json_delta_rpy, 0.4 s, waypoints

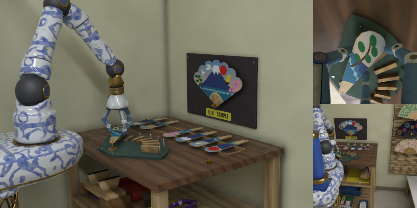R 430 82 52, 3 1 -100, 74 -68 2, 71, tips 0 -36 146, 40 26 147, -39 25 147. Base. Camera -391 -1358 473, 56 80 -19, 82 -58 -3

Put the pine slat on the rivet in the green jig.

{"arm": {"position": {"x": -0.4, "y": 0.4, "z": -4.0}, "rotation": {"roll": 0.3, "pitch": -0.4, "yaw": 0.0}, "grip": 0.39, "thumb": {"thumb_x": 0.0, "thumb_y": 5.4, "thumb_z": -1.4}, "index": {"index_x": -0.7, "index_y": -2.9, "index_z": -0.1}, "middle": {"middle_x": 0.0, "middle_y": -2.4, "middle_z": 0.0}}, "base": {"forward": -0.1, "left": 0.0, "turn_left": 0.0}}
